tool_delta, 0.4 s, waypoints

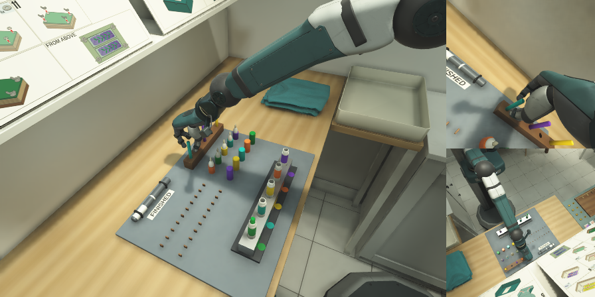R -117 496 546, -3 100 2, -88 -3 47, 12, tips 15 28 125, 15 65 126, 6 43 74. Camera 1383, -3 68 73, 100 4 0

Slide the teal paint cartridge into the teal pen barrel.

R500500500500500500489t500508500i501492500m500500499
